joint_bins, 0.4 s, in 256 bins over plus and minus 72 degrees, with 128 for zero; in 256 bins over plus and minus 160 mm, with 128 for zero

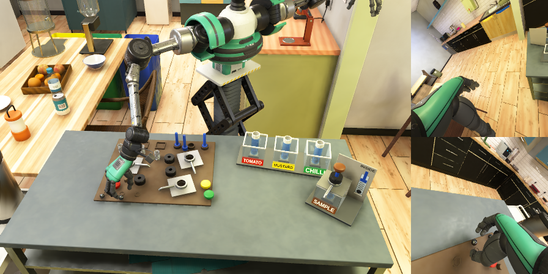R joints 53 100 -86 74 64 -47 85, 254 -788 57, -1 0 -100, 2 -100 0, 39, tips 15 19 125, 23 74 125, 6 74 125, -10 40 66, -21 39 60. L joints 109 86 -60 108 92 -100 22, 380 399 465, 0 0 -100, -100 0 0, 96, tips 15 12 123, 21 -106 124, 4 -106 125, -13 -107 122, -28 -104 102. Torso joints 336. Base. Camera 1083 -1080 985, -59 49 -64, 65 76 -1

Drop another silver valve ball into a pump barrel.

127 126 126 124 130 132 127 104 128 128 128 128 128 128 128 128 128 128 128 128 128 128 128 128 128 128 128 128 128 128 255 128 128 128 128 128 128 128 128 128 128 128 128 128 128 128 128 128 128 128
